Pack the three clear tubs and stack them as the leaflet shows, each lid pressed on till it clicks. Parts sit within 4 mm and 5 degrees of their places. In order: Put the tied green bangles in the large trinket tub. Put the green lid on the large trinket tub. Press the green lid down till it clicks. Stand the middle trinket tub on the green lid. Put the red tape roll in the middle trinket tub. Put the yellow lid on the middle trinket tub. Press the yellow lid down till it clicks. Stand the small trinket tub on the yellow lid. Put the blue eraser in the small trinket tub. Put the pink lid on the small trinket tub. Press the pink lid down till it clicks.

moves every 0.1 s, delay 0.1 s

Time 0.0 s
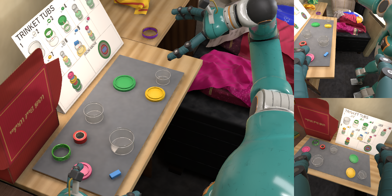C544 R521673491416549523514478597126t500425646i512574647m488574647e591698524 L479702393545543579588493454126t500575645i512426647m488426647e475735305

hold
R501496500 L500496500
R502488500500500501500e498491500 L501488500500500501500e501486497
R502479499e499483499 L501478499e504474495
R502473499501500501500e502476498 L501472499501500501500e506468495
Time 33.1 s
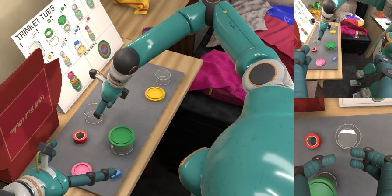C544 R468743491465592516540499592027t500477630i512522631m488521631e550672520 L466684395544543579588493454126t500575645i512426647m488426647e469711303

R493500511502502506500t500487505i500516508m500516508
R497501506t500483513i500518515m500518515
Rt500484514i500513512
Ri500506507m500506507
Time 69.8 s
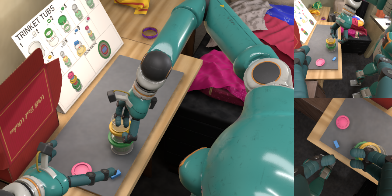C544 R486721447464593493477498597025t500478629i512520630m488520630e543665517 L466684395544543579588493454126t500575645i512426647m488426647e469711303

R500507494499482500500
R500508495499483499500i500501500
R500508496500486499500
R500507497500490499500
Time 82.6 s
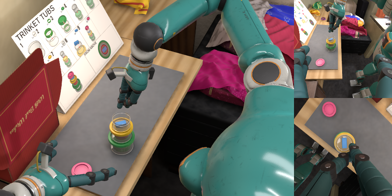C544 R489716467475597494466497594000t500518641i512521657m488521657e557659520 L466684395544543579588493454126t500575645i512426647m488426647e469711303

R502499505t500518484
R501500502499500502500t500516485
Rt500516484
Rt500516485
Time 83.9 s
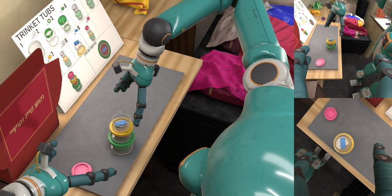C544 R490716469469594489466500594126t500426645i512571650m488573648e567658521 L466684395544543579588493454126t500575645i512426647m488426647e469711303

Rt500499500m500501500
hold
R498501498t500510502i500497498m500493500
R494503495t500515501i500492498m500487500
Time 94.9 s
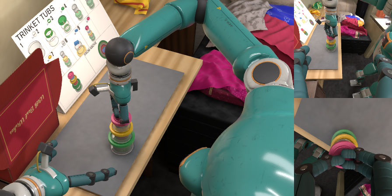C544 R484728466499600500475500597000t500495628i512504629m488504629e541667516 L466684395544543579588493454126t500575645i512426647m488426647e469711303

R500509500500500499500
R501509500
hold
hold
R501504501
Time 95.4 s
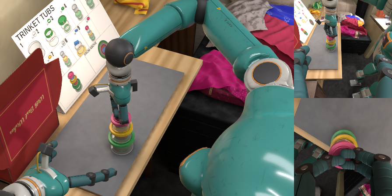C544 R484728466499600501475499597000t500495627i512503628m488503628e540667516 L466684395544543579588493454126t500575645i512426647m488426647e469711303

R501498501
R501488500
R501477500500500501500
R503474499501500506500t500499500i500501500m500501500
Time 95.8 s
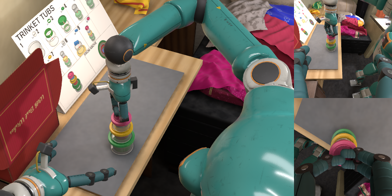C544 R484725467500600500475500597000t500495628i512504629m488504630e540666516 L466684395544543579588493454126t500575645i512426647m488426647e469711303

R504477499503500510500t500497501i500503501m500503501
R505479499504500513500t500486501i500513501m500514501
R505480499503500513500t500495501i500505501m500505501e518486504
R505480499503500513500t500490501i500511501m500511501e519485504
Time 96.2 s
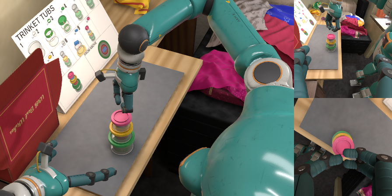C544 R486714466484599505475491597006t500488629i512510630m488511630e546661517 L466684395544543579588493454126t500575645i512426647m488426647e469711303

R505480499504500513500t500497500i500504500m500503500
R504484499503500510500t500489500i500511500m500511500
R502489500502500507500t500498500i500502500m500502500
R501495500501500504500t500491500i500509500m500509500
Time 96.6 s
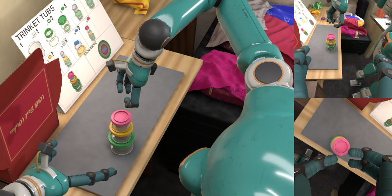C544 R487706466467594509478483596022t500480629i512519631m488519631e553655519 L466684395544543579588493454126t500575645i512426647m488426647e469711303

Rt500486503i500515503m500515503
Rt500483508i500517508m500518508
Rt500488507i500513507
hold
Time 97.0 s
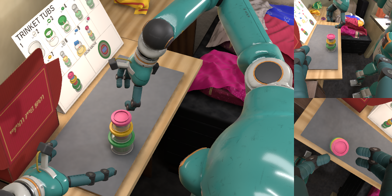C544 R487705466465593510478482596052t500465635i512534636m488534637e554655519 L466684395544543579588493454126t500575645i512426647m488426647e469711303

Rm500502501
hold
hold
hold
Rt500499500
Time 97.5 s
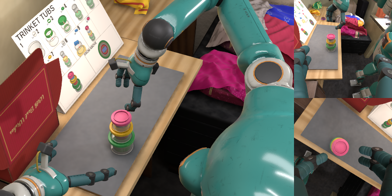C544 R487705466465593510478482596059t500462637i512538639m488538639e554655519 L466684395544543579588493454126t500575645i512426647m488426647e469711303

hold
hold
hold
hold
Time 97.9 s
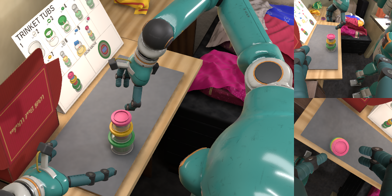C544 R487705466465593510478482596060t500461638i512538639m488538639e554655519 L466684395544543579588493454126t500575645i512426647m488426647e469711303

hold
hold
hold
hold
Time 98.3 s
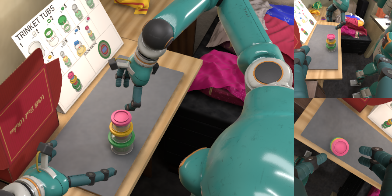C544 R487705466465593510478482596060t500461638i512538639m488538639e554655519 L466684395544543579588493454126t500575645i512426647m488426647e469711303

done
